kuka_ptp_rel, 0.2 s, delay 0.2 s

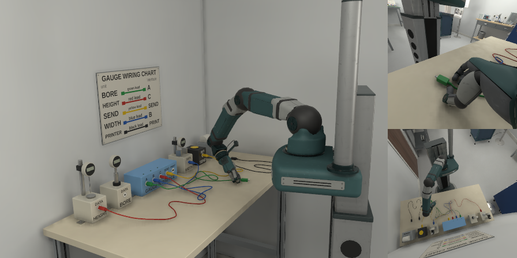R joints 44 77 61 89 -134, 353 -331 -3, -52 -10 -85, -19 98 0, 11, tips 18 28 106, 17 65 107, 7 44 75. Torso joints 699. Base. Camera 9 1314 626, 32 -92 -22, -95 -32 -3

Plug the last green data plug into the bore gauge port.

GRIP(2.5)
SET_index({index_x -0.2, index_y -3.4, index_z 0.1})
